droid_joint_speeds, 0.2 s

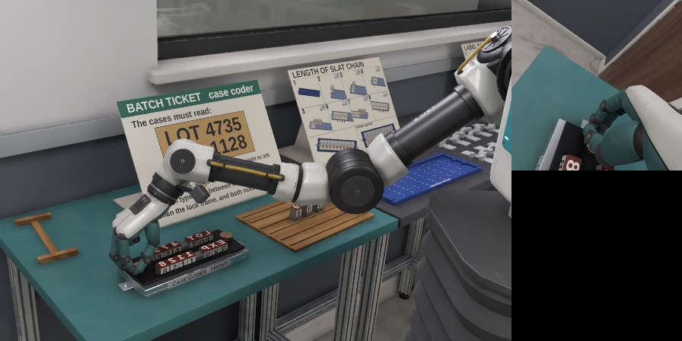R joints 42 1 58 20 -69 -34, 646 -181 42, 0 0 -100, 86 52 0, 0, tips 27 49 117, 23 54 123, 7 59 124, -10 43 56, -22 42 51. Torso joints 447. Base. Camera 463 759 637, -3 -92 -38, -100 1 5

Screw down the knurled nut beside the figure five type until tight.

[0.05, 0.05, -0.07, 0.18, -0.05, -0.26, 0.78, -0.019, -0.074, 0.012, 0.009, 0.037, 0.004, 0.000, 0.046, 0.009, 0.000, 0.000, 0.000, 0.000, 0.000, 0.000, 0.000, 0.000, 0.000, 0.00]
